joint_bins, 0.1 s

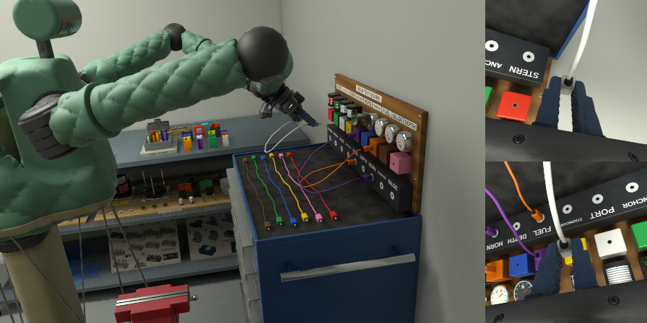R joints 108 26 -113 106 -123 80 -74, 864 -47 184, 65 -24 -72, 34 94 -1, 14. L joints 112 39 -125 107 52 -53 87, 903 184 137, 69 1 -72, -1 100 0, 14. Torso joints 761. Camera 293 -1282 587, 22 90 -37, 96 -28 -10

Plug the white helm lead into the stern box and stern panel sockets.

125 125 128 122 127 119 120 0 123 123 127 122 125 138 124 0 128
